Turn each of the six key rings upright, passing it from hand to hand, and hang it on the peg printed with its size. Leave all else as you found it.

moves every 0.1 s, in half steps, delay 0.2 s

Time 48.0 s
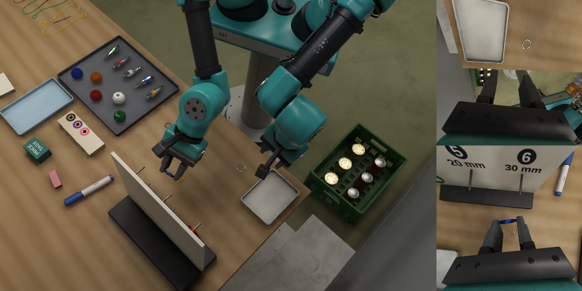C561 R477719351461579453417492555029 L543718364493599507432490573042

R478508490483522501500 L507502505491500492500
R482506492486516502500
R488504495491510502500
R493504498496506501500
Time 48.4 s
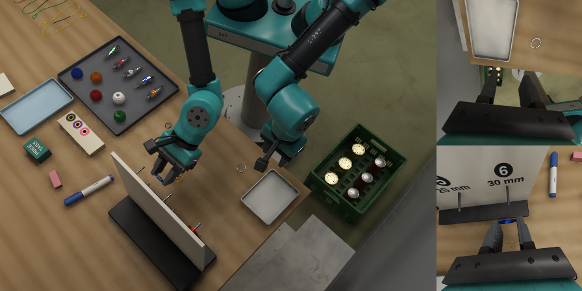C561 R472721349452572450427499569029 L544718365499600500432500573042

hold
hold
R500500500
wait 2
R492502491
R482504482
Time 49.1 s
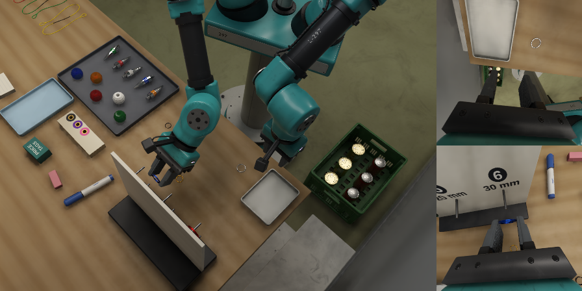C561 R471722348450571450429500571029 L544718365499600500432500573042

R472504474
R470500471
R476506475
R484512485498502501500
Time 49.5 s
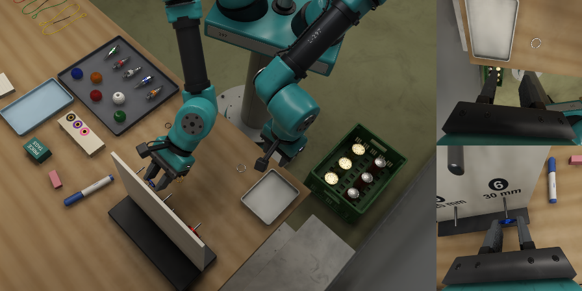C561 R467722344450571450429500571029 L544718365499600500432500573042

R494508492
hold
R500500500
hold
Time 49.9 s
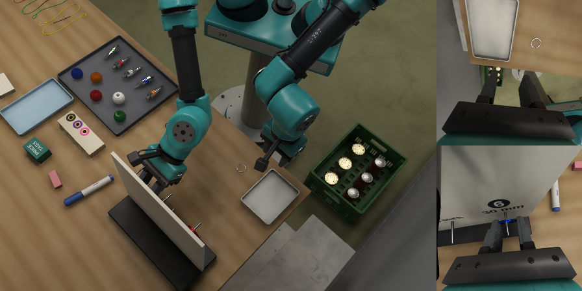C561 R464724341449571450430500571029 L544718365499600500432500573042

R500500500500500500512
hold
hold
hold
R501500502
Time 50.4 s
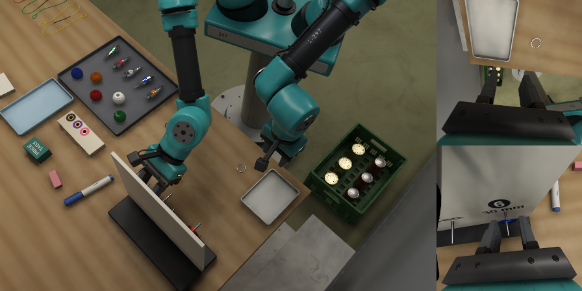C561 R464724341449571450430500571041 L544718365499600500432500573042

R509500511
R521500522500498500500
R538494541504496499500
R548488562507492496500
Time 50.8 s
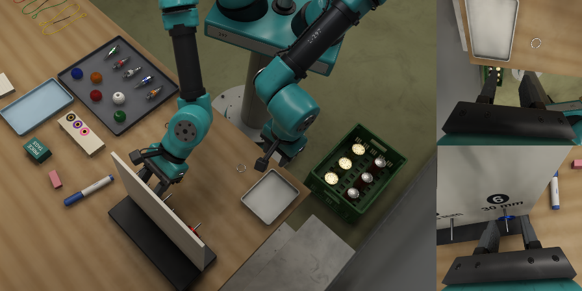C561 R466724343450571450429500571041 L544718365499600500432500573042

R539474564513484494500
R521462558520476493500 L497502500
R514454556525470492500 L490506501
R511454556525470492500 L477514501
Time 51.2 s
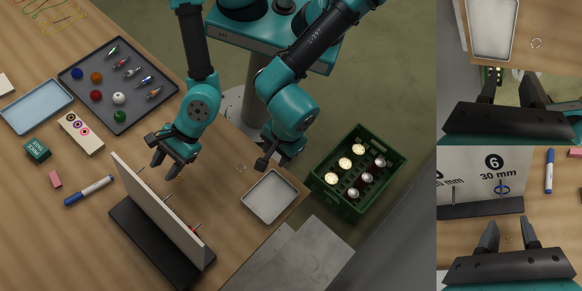C561 R474719356458577452422496562041 L544718365499600500432500573042

R511454556525470492500 L459528504
R510454555525472492500 L441542505
R508454556525472492500 L431554506
R511454556525470492500 L434558506
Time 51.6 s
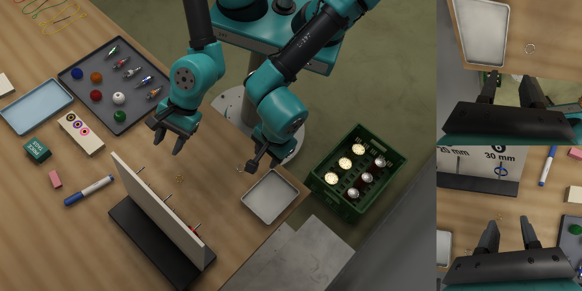C561 R477709368472587459410491542041 L536724366499600500432500573042

R513456552525472492500 L453550503
R511462546523476493500 L470536502
R507472533516482494500 L487518500
R504480523510488497500 L494510500500500500500
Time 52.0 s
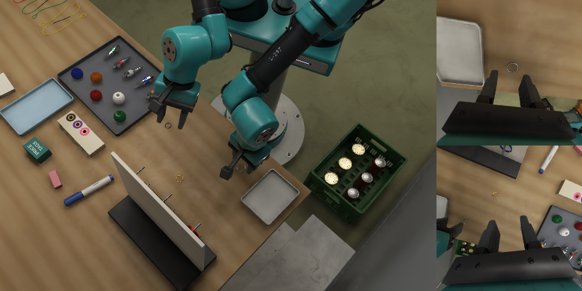C561 R479700380484594470403491522041 L525735367500600500432500573042

R502490512506494498500
L500500500
hold
hold
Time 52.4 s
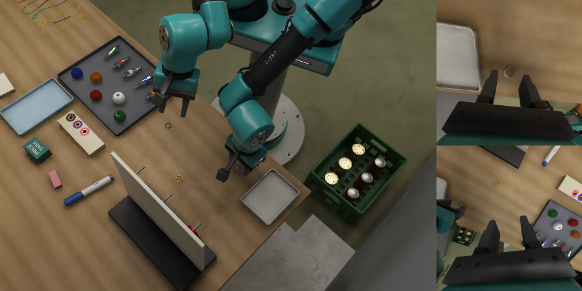C561 R479697383488596473402492516041 L525736367500600500432500573042

L498510501
L498522501
L500530500
L501532502
